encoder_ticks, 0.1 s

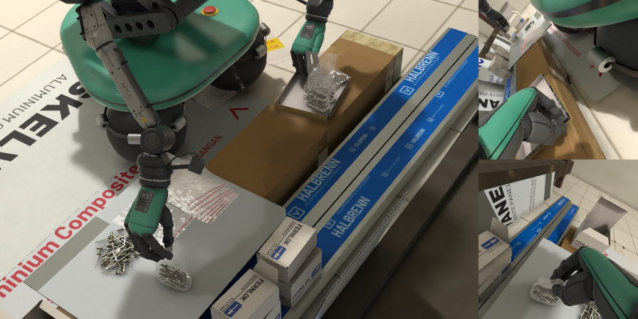R joints 34 29 -14 42 -12 -36 117, 482 -529 207, 24 6 -97, 4 -100 -5, 0, tips 11 40 124, 22 51 125, 4 56 126, -13 55 122, -29 55 110. L joints 54 28 -109 40 2 24 20, 338 210 120, 8 6 -100, -3 100 6, 0, tips 16 -40 124, 21 -53 125, 4 -51 125, -13 -49 121, -28 -49 110. Torso joints 20. Camera 1145 -1104 1255, -46 56 -69, 81 58 -6
2439,2373,1888,2527,1910,1641,3376,0,11,40,124,22,51,125,4,56,126,-13,55,122,-29,55,110,2663,2365,809,2502,2068,2325,2270,0,16,-40,124,21,-53,125,4,-51,125,-13,-49,121,-28,-49,110,20

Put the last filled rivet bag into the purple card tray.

2439,2373,1889,2528,1911,1641,3375,20,17,29,125,21,67,126,4,65,125,-13,61,122,-28,64,110,2663,2365,809,2502,2068,2324,2271,0,16,-54,119,21,-45,122,4,-47,123,-13,-49,121,-28,-49,110,20
